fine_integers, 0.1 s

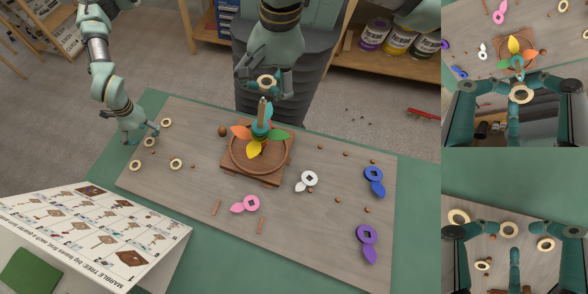R 492 -365 49, 0 0 -100, -97 26 0, 52, tips 0 -34 135, 29 17 135, -30 17 136. L 411 37 327, 0 0 -100, 25 -97 0, 32, tips 0 29 133, 13 -8 128, -24 -16 133. Base. Camera 734 94 684, -40 -25 -88, -37 92 -10
49169,-36504,4889,19102,-24911,-31,5248,0,-3444,13537,2934,1703,13508,-2971,1726,13562,41085,3672,32743,31140,3993,-24,3195,0,2890,13254,1270,-751,12805,-2360,-1556,13292,0,0,0

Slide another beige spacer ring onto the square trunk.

49192,-36447,4902,19102,-24909,-37,5270,0,-3448,13529,3006,1687,13481,-2962,1707,13515,41056,3676,32826,31141,3994,-19,1827,0,2390,13054,1670,-951,13005,-1960,-756,12992,1,9,-1
